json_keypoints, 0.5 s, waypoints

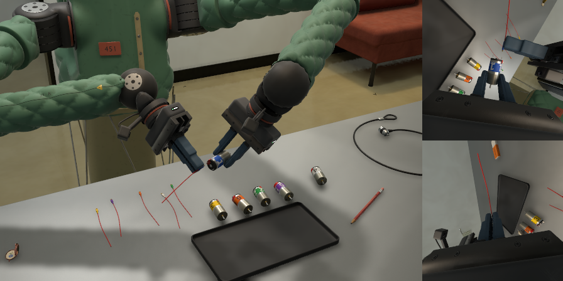R 843 16 161, 76 38 -53, -45 -28 -85, 4. L 820 87 155, -28 -47 -84, -74 -45 50, 24. Camera 1659 -238 700, -82 29 -49, 33 95 1
{"right": {"points": [752.7, -29.9, 225.4, 848.7, 19.2, 171.5, 837.8, 12.5, 151.3]}, "left": {"points": [854.0, 143.7, 255.2, 804.0, 77.4, 165.9, 836.6, 97.0, 143.9]}}

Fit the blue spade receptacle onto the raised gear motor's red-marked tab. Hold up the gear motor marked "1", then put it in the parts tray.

{"right": {"points": [743.0, -23.1, 223.1, 840.8, 23.0, 170.0, 831.7, 17.7, 152.5]}, "left": {"points": [854.0, 143.8, 255.5, 812.9, 82.8, 160.2, 827.7, 91.7, 150.2]}}
